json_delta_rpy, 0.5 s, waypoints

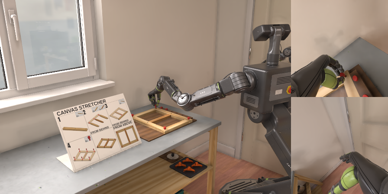R 419 -353 288, 35 71 -61, 80 -57 -21, 96, tips 15 -12 123, 21 106 124, 4 106 125, -13 107 122, -28 104 102. L 651 403 60, 0 0 -100, -96 -29 0, 7, tips 15 -33 124, 25 -56 125, 6 -55 125, -10 -43 56, -22 -42 51. Base. Camera -1043 1278 712, 86 -41 -30, -43 -90 -2

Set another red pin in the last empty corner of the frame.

{"right": {"position": {"x": 0.2, "y": -0.1, "z": 0.0}, "rotation": {"roll": 0.0, "pitch": -0.1, "yaw": 0.0}}, "left": {"position": {"x": -0.2, "y": 0.3, "z": -8.1}, "grip": 0.00, "thumb": {"thumb_x": 1.9, "thumb_y": -10.5, "thumb_z": -3.1}, "index": {"index_x": -2.1, "index_y": 8.0, "index_z": -2.9}, "middle": {"middle_x": -0.2, "middle_y": 3.3, "middle_z": -1.4}, "ring": {"ring_x": -0.1, "ring_y": -0.2, "ring_z": -0.1}, "little": {"little_x": 0.6, "little_y": 0.6, "little_z": 0.4}}, "base": {"forward": -0.1, "left": -0.1, "turn_left": 0.0}}
